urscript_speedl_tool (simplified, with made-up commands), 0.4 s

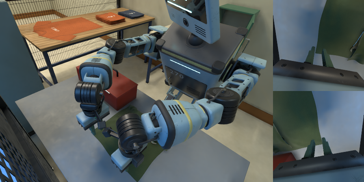R -128 544 369, 2 100 2, -69 2 -72, 24. L 11 543 231, 1 100 3, 70 -3 72, 24. Base. Camera 610, 4 66 75, 100 -7 0

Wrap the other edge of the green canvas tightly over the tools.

right: speedl(in_tool([0.000, 0.008, 0.014, -0.01, 0.01, 0.00]), a=5)
right: rq_move(199)
left: speedl(in_tool([0.001, -0.006, 0.015, 0.03, 0.00, -0.01]), a=5)
left: rq_move(198)
set_base([0.000, 0.000, 0.000])
